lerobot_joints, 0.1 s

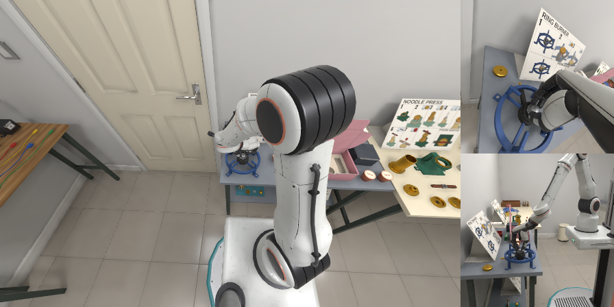R joints -28 19 129 -83 45 116, 539 117 99, 3 -4 -100, 78 -62 5, 17, tips 22 46 176, 33 82 176, 8 86 178, -14 60 80, -31 59 72. Torso joints 573. Base. Camera 13 161 829, 58 3 -81, 5 -100 0
{"j1.pos": -28.4, "j2.pos": 19.3, "j3.pos": 129.1, "j4.pos": -83.1, "j5.pos": 44.6, "j6.pos": 116.4, "grip.pos": 12, "thumb_x.pos": 22.2, "thumb_y.pos": 46.1, "thumb_z.pos": 176.1, "index_x.pos": 32.9, "index_y.pos": 82.5, "index_z.pos": 176.5, "middle_x.pos": 8.2, "middle_y.pos": 85.7, "middle_z.pos": 177.6, "ring_x.pos": -14.4, "ring_y.pos": 60.3, "ring_z.pos": 79.6, "little_x.pos": -31.1, "little_y.pos": 59.5, "little_z.pos": 72.3, "t1.pos": 572.8, "forward.pos": 0.0, "left.pos": 0.0, "turn_left.pos": 0.0}

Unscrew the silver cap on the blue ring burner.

{"j1.pos": -25.3, "j2.pos": 15.9, "j3.pos": 134.6, "j4.pos": -96.5, "j5.pos": 34.0, "j6.pos": 120.6, "grip.pos": 2, "thumb_x.pos": 22.2, "thumb_y.pos": 48.2, "thumb_z.pos": 175.7, "index_x.pos": 32.9, "index_y.pos": 82.5, "index_z.pos": 176.5, "middle_x.pos": 8.2, "middle_y.pos": 85.2, "middle_z.pos": 177.1, "ring_x.pos": -14.7, "ring_y.pos": 60.7, "ring_z.pos": 79.5, "little_x.pos": -30.4, "little_y.pos": 59.3, "little_z.pos": 72.6, "t1.pos": 572.8, "forward.pos": 0.1, "left.pos": -0.1, "turn_left.pos": 0.0}
